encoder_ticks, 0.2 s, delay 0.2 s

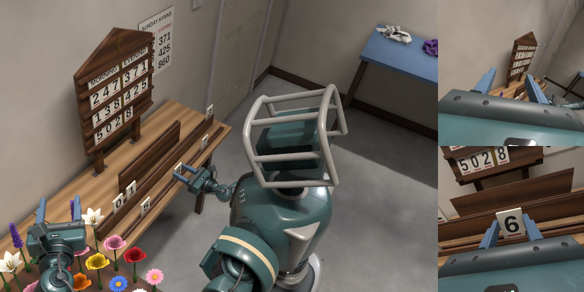R joints 2 43 -48 99 -80 -48 -61, 482 -251 55, 100 -1 0, -1 -100 0, 49. L joints 103 97 -89 110 -18 37 -65, 461 334 478, 67 -74 -3, -74 -67 0, 62. Torso joints 362. Base. Camera -33 686 1212, 27 -68 -68, -87 -47 13
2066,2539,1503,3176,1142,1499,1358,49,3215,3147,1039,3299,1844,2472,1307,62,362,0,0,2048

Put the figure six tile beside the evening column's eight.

2059,2599,1550,3325,1286,1499,1215,43,3215,3147,1039,3299,1844,2472,1306,62,362,0,0,2048
